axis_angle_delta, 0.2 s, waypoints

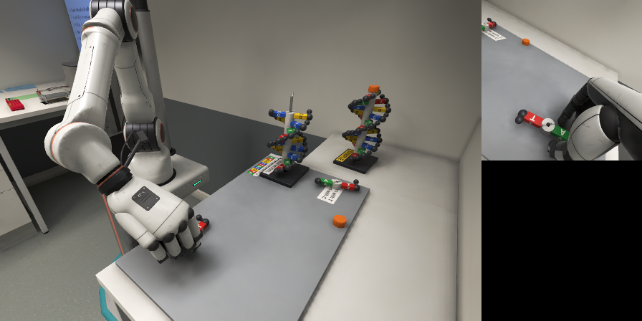R 467 -206 937, -3 23 -97, 99 12 0, 18, tips 22 38 176, 22 93 178, 9 61 105, -14 57 93, -30 56 85. Base. Camera 819 -453 1373, -52 70 -48, 80 59 -1

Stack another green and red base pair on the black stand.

position: 0.0 -0.1 -0.2; rotation: -0.62 -0.79 0.04 0.4; gripper: 1.3; thumb: 0.0 0.4 0.0; index: 0.0 -0.3 0.0; middle: 0.0 0.0 0.0; ring: 0.0 0.0 0.0; little: 0.1 0.0 -0.1
base: 0.0 0.0 0.0
